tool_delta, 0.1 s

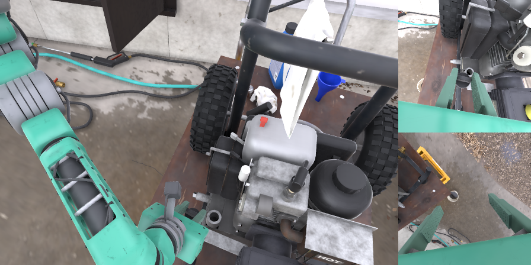R -208 525 -15, 0 100 0, -65 0 -76, 104. L 21 614 227, 36 70 61, 88 -5 -46, 29. Base. Camera 1447, 4 82 57, 100 -5 0

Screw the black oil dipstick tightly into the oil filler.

R500500500500500500500 L503516509497505510471 B500500500
